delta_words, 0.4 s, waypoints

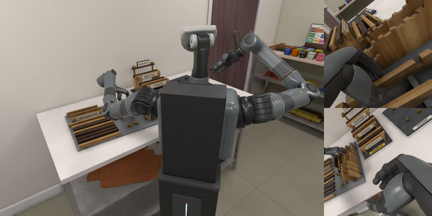R 267 368 1095, -78 50 -38, -8 52 85, 30, tips 17 24 124, 26 70 125, 6 70 125, -15 71 121. L -281 682 1329, 9 100 -4, -86 5 -52, 21, tips 17 -28 124, 25 -65 125, 6 -65 124, -14 -65 121. Base. Camera 728, -1 48 88, 100 3 0

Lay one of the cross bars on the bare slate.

R right 0 open 1t499500500i500500500m500500500r500500500 L near 1 tipaway 0 close 10t500495500i500505500m500505500r500505500 B500500500
